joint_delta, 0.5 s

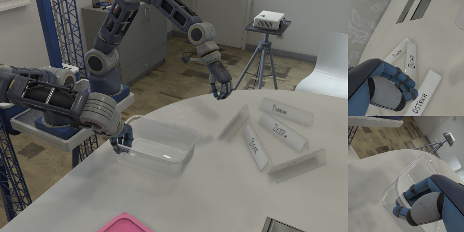R joints -105 -61 -97 96 -27 78 -89, 605 -280 66, 1 -5 -100, -16 99 -5, 0, tips 13 32 104, 18 45 105, 4 44 106, -11 42 102. L joints 10 26 19 92 3 28 -18, 782 50 137, 0 0 -100, -94 35 0, 3, tips 14 -34 102, 17 -48 104, 3 -51 104, -11 -53 102. Torso joints 631. Camera 1095 -845 663, -40 74 -55, 88 48 1

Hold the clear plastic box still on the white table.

R500502499502498498502500t499512496i499494498m500495497r501497498 L537587472419544493548553t499529503i500475502m500478501r500480500
